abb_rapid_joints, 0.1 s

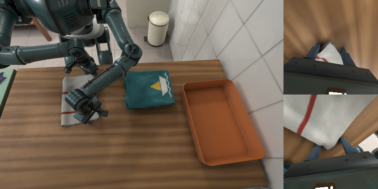R joints 89 -6 -92 95 -91 88 -44, 322 119 12, 0 0 -100, -59 -81 0, 64. L joints 77 26 -71 73 75 -99 -82, 558 153 12, 0 0 -100, 81 -58 0, 66. Torso joints 259. Base. Camera 751 349 665, -41 6 -91, 7 100 3
T_ROB_R: MoveAbsJ [89.2,-5.5,-92.0,94.7,-90.8,88.1,-43.9], vmax, fine, tool0;
T_ROB_R: g_MoveTo 64.2;
T_ROB_L: MoveAbsJ [77.2,25.6,-70.9,72.8,74.8,-99.2,-81.6], vmax, fine, tool0;
T_ROB_L: g_MoveTo 65.9;
Set_torso [259.4];
Set_base [0.0,0.0,0.0];

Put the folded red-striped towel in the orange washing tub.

T_ROB_R: MoveAbsJ [89.0,-5.1,-92.2,94.4,-91.0,87.9,-44.5], vmax, fine, tool0;
T_ROB_R: g_MoveTo 60.2;
T_ROB_L: MoveAbsJ [76.9,25.3,-71.1,73.2,74.9,-99.4,-81.0], vmax, fine, tool0;
T_ROB_L: g_MoveTo 61.9;
